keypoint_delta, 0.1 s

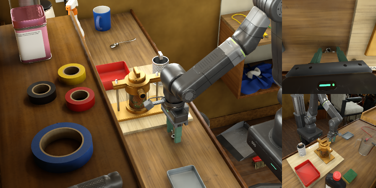R 81 1040 1183, 0 100 0, -36 0 93, 48. Base. Camera 1959, -2 59 80, 100 3 0

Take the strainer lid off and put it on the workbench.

R500496500500500499500500499 B500500500
